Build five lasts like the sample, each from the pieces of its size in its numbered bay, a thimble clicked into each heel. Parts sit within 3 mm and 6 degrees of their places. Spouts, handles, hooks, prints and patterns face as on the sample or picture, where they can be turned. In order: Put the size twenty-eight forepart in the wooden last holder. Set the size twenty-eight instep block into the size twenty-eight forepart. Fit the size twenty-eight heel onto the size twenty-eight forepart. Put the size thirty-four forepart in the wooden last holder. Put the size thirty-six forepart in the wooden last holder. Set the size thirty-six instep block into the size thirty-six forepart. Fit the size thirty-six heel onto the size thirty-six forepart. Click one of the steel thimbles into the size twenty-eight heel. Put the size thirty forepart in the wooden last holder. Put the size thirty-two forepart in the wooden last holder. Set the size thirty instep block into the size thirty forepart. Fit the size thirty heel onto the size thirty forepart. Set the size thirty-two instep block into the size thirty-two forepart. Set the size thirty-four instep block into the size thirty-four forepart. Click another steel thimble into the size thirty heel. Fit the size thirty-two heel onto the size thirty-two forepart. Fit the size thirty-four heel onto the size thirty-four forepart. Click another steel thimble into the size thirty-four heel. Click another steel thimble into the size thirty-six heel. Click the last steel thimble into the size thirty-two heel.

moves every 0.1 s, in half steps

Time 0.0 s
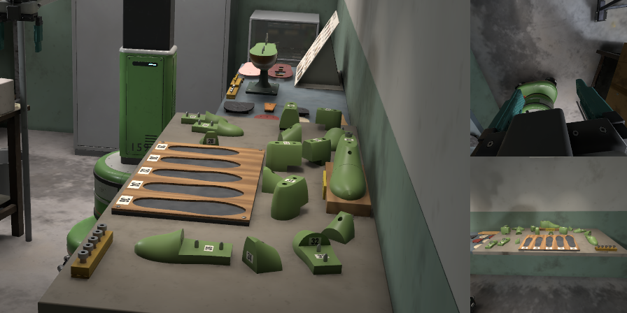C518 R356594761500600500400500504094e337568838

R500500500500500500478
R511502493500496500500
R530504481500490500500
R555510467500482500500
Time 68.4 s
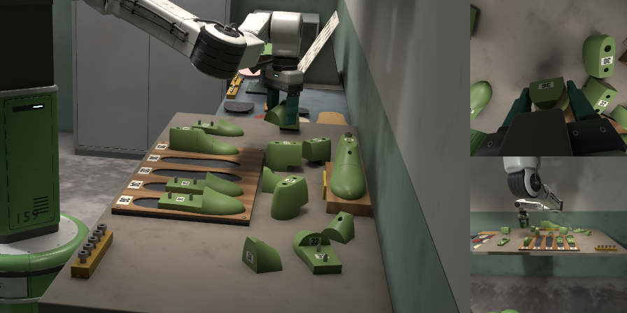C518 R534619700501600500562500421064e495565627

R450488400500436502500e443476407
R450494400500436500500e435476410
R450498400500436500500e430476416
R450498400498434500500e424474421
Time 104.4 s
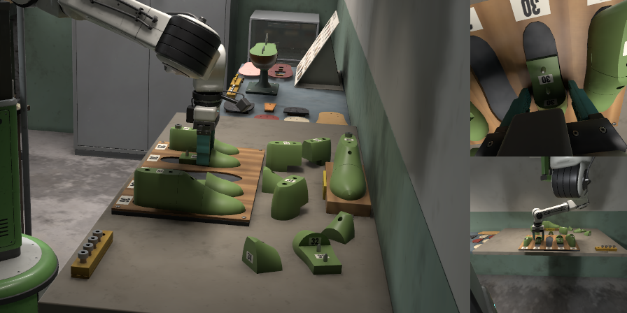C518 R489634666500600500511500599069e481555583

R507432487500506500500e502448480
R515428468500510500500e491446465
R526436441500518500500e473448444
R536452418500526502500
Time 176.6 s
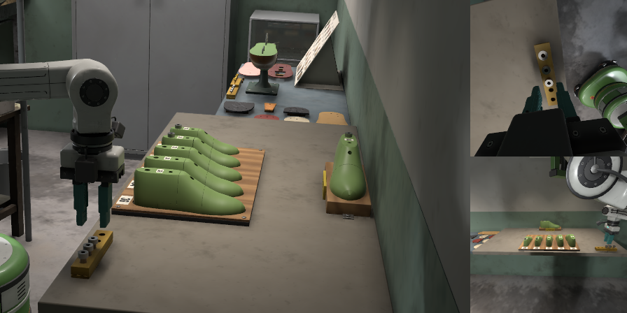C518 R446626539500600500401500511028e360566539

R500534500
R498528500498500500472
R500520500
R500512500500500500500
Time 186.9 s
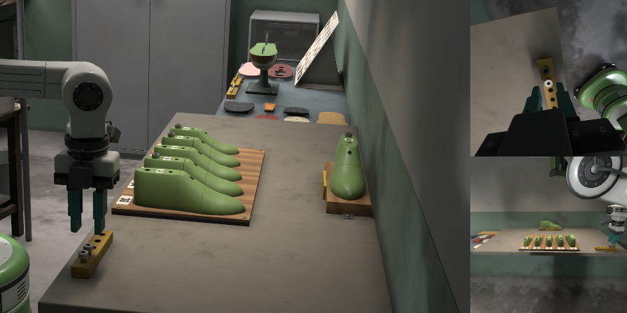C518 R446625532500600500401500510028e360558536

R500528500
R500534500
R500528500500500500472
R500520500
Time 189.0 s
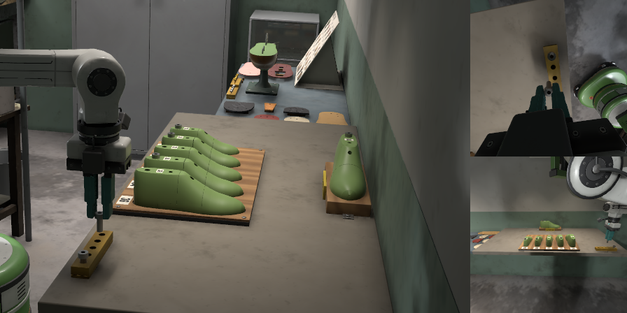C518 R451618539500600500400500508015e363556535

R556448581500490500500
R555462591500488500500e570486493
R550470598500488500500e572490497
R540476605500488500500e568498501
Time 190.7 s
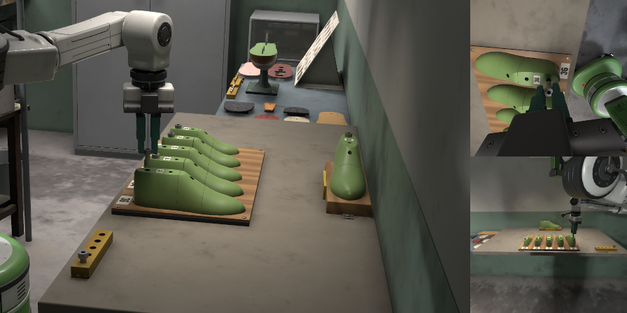C518 R462611598500600500401500483015e401558538

R500512498504500502500
R500516498504500502500
R500516500
R500520500
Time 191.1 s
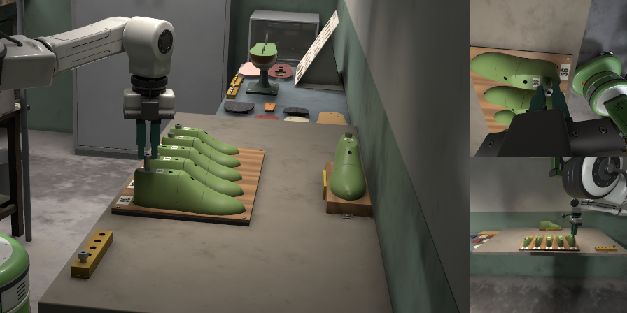C518 R462614598499600503401500483015e399560539

R500526500
R498528500
R500526500
R500526502
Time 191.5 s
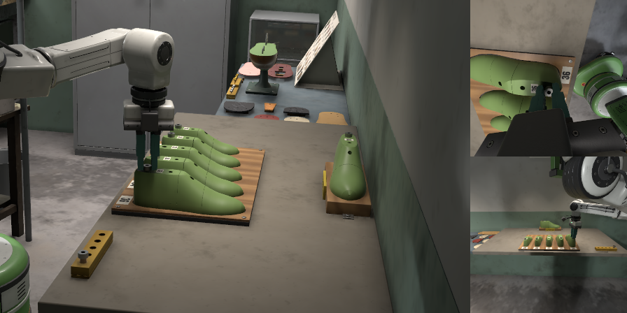C518 R462619598499600503401500483015e398563540

R500528500
R500530500
R498528500500500500500
hold
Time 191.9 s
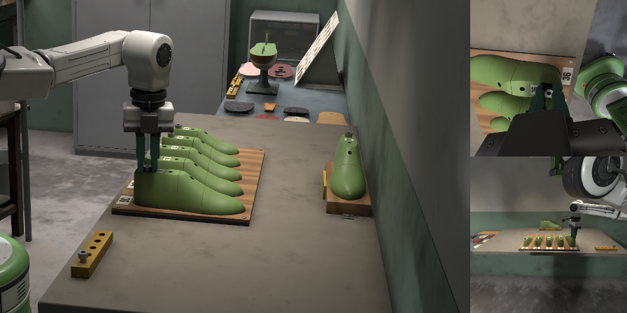C518 R462620598500600502401500483015e398564540

hold
R500508502
R500494502
R500490502e504490498
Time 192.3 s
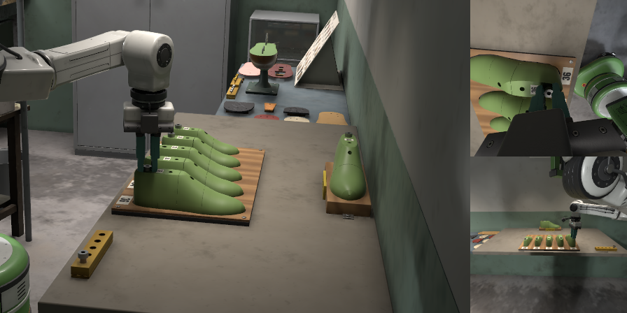C518 R462620598499600502401500483015e398564540

hold
R500494500
hold
R500498500500500500510
R500502500500500500509
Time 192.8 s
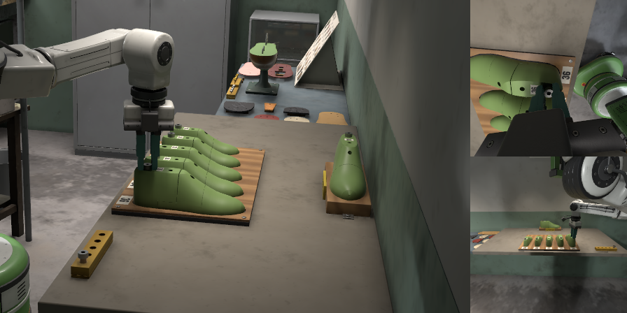C518 R462619598499600503401500483015e399563540

R500508500
hold
hold
hold
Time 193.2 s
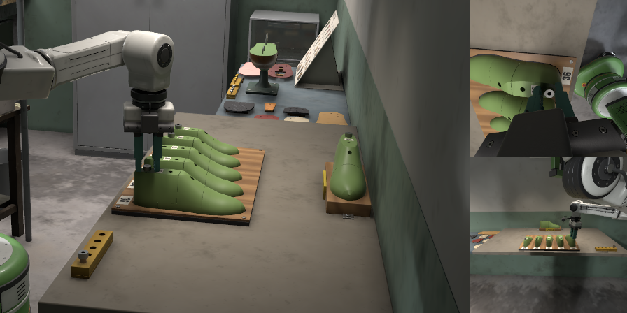C518 R463620598499600502401500483024e399563540

hold
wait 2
R498484500
R497466494500500500504
R494460475500502500500
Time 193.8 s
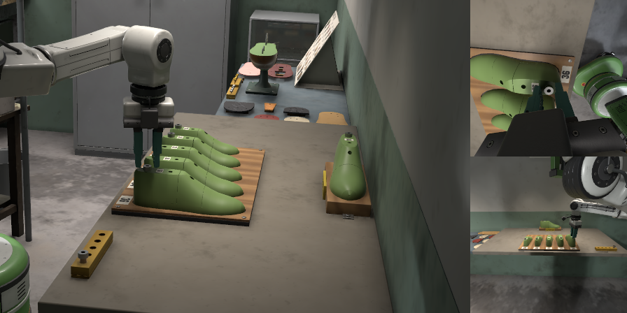C518 R462617598500600502401500483024e398562539

R487464453500506500500
R481476427500508500500
R477488410500510500500e426476481
R474500400498510500500
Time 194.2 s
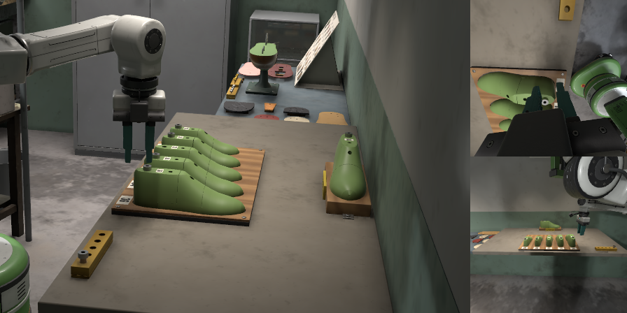C518 R459611583500600503401500489028e387557535

R474506400498510500500
R474510402498512500500
R476512400498512500500
R476514400498510500500e446490499
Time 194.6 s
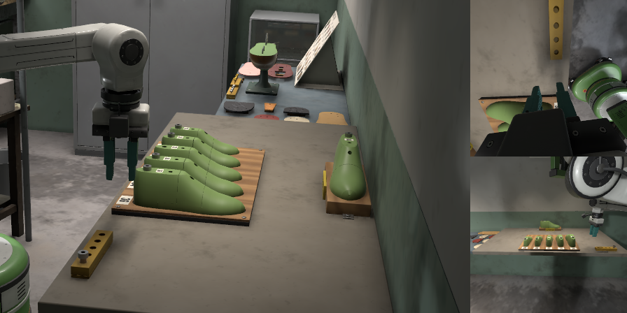C518 R454613562500600501400500497028e372555534

R474516402498510500500e452490501
R474518402498510500500e460498504
R477520404498510500500e468502505
R477524406498510500500e472502505
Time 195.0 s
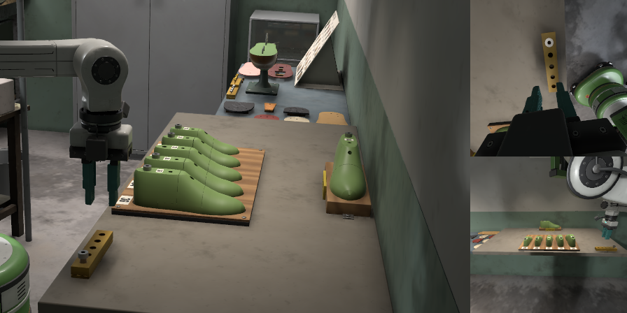C518 R449617541500600501400500504028e363554535

R478528414498510500500e478504504
R482532433500508500500e488506503
R488532457500506500500e492512505
R494520478
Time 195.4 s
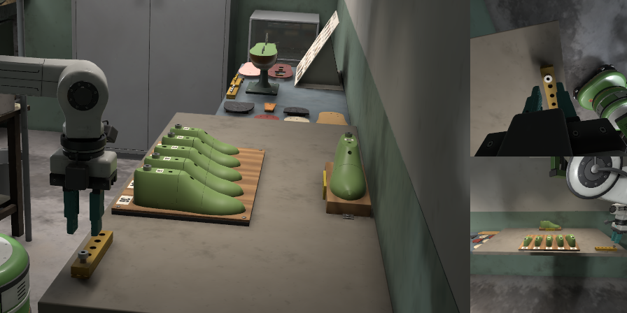C518 R445624526500600501401500510028e360556535

hold
R500500500
hold
R500502500
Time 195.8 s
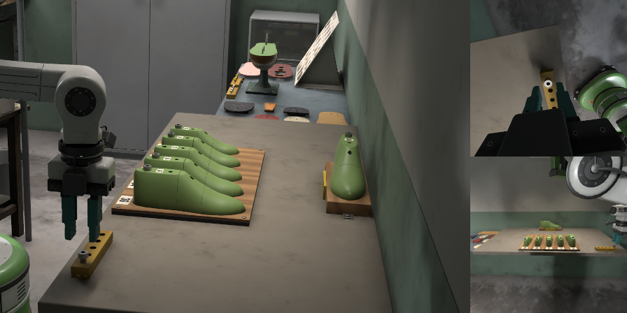C518 R445625525500600500401500511028e360556536

R500514500
R502528500
R502532500
R500528500498500500472
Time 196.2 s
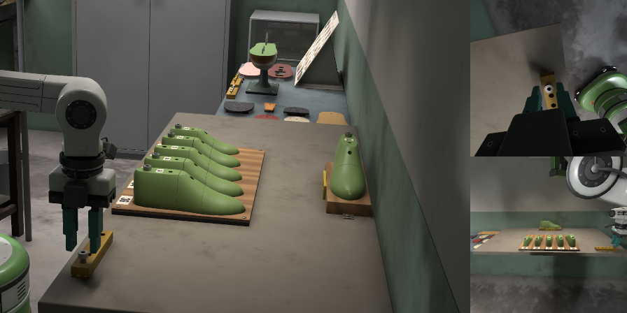C518 R445631525500600500401500511028e361559536

R498518500
R500512500
hold
hold
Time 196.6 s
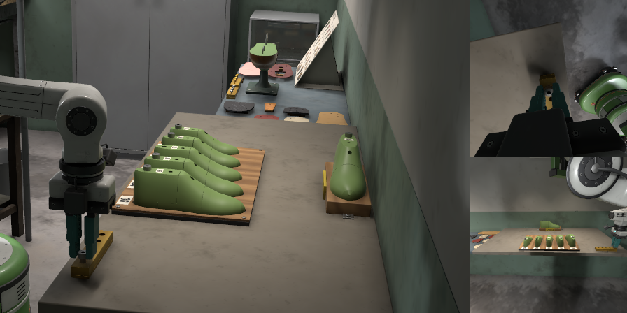C518 R445633525500600500401500511015e361561537

hold
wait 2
R500480502
R503454508e495474492
R508426517500496500500e499458488
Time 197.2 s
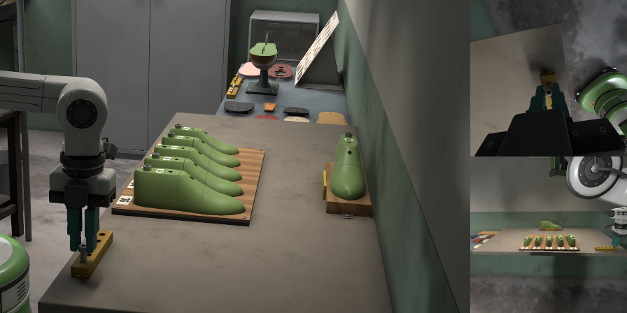C518 R445628525500600499401500511015e360559536

R517414534502492500500e507456487
R527418554502490500500e519456486
R535430571500486500500
R540448587500484500500
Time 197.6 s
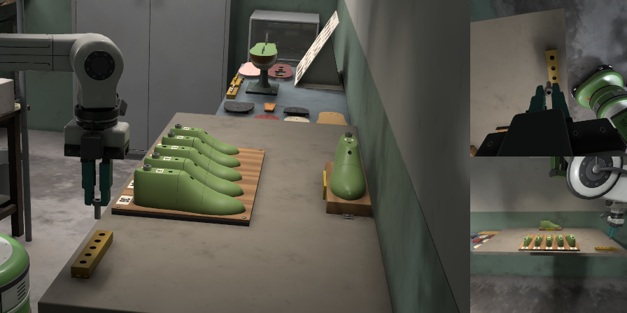C518 R450611536500600499400500503015e364550533

R541464594500482500500
R540478599500482500500
R538488601500480500500e562496498
R536496603502480500500e568498501
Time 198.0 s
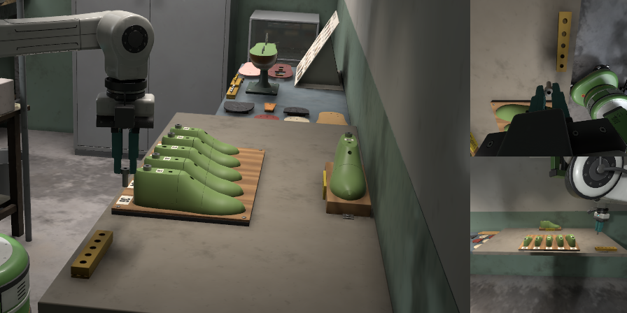C518 R459606557500600499401500489015e376549533

R532498605502480500500
R528500608502480500500
R526500606500480500500
R522502606500480500500
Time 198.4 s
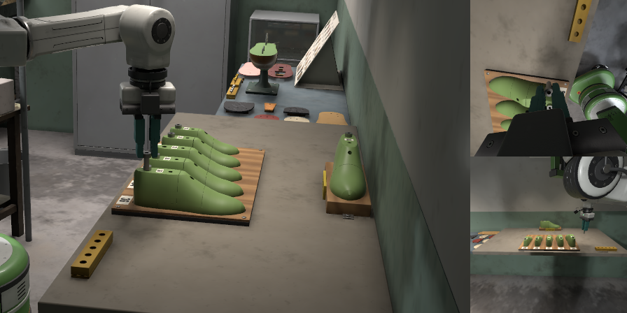C518 R465606580500600500403500475015e392550534

R519502609500480500500e582502520
R515502609500480500500
R513500609500480500500
R509500610502480500500
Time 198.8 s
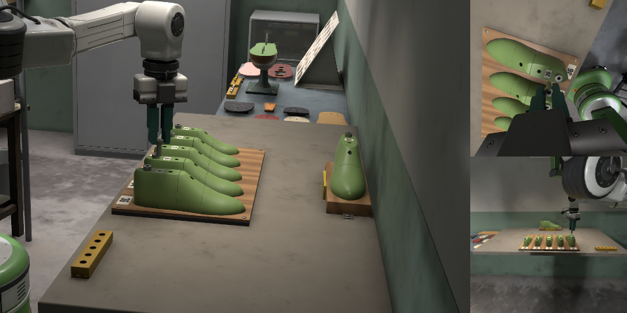C518 R468606600500600499407500462015e410551540

R507502610502480500500
R502504608500480500500e585508550
R498506609500480500500e584508556
R494510607500482500500e580508561
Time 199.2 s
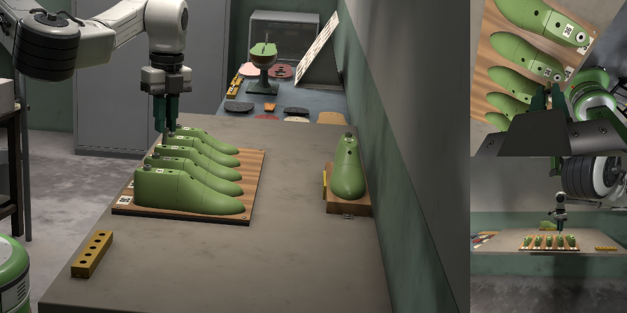C518 R469607627500600499415500447015e428553551

R492516601500482500500
R492524579500486500500
R493528553502490500500
R499520526
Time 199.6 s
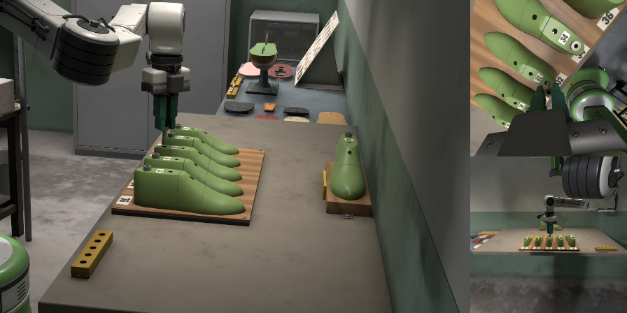C518 R467612644500600499421500438015e440557563

hold
hold
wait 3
R500498498
hold
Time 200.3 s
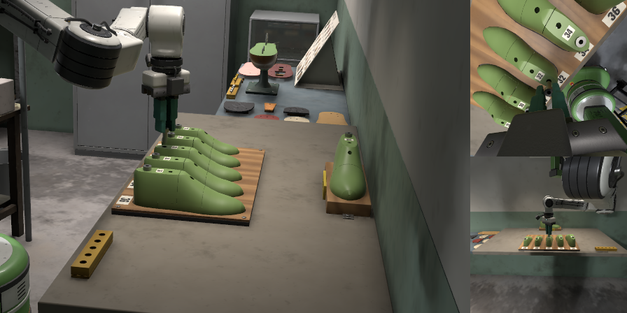C518 R467613645500600500422500438015e440558563

R500498500
hold
hold
R500506500
R500512500502500502500
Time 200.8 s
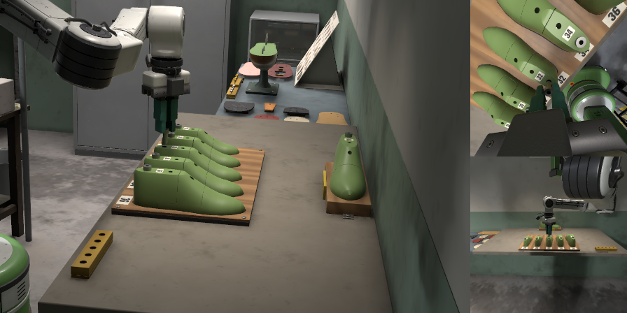C518 R467614645500600500422500438015e440558563

R500516500
R500516500
R498520502
R498526502
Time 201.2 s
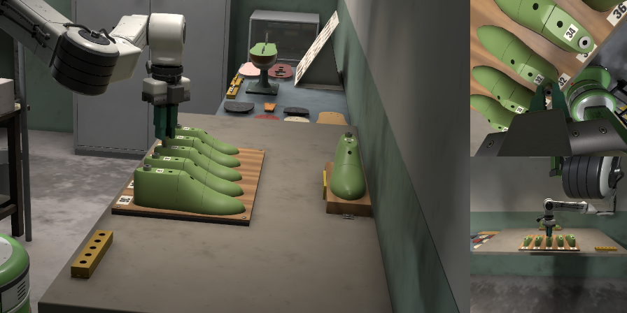C518 R467618645499600501422500438015e439561563

R500528500
R500526498
R500526500e496508500
R500528500
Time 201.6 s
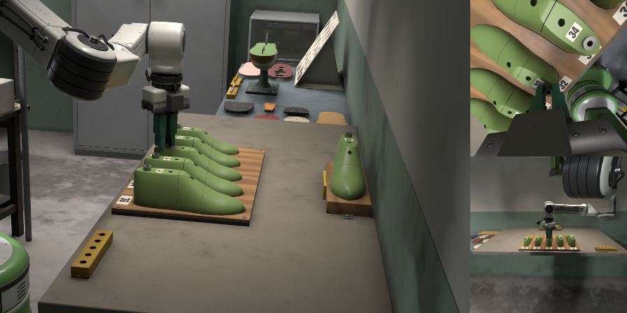C518 R467622645499600501422500438015e438563563

R500530500
hold
hold
R498508500
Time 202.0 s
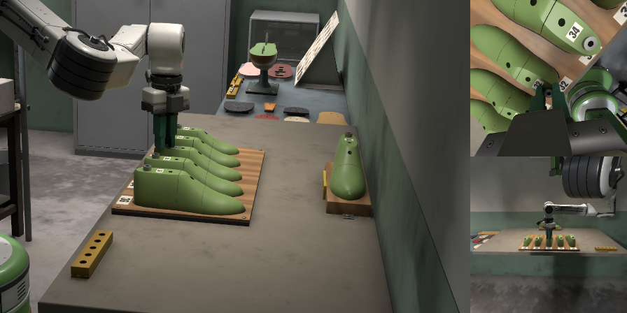C518 R467622645500600500422500438015e438563564

R498492500
R498490500
R498490500
hold
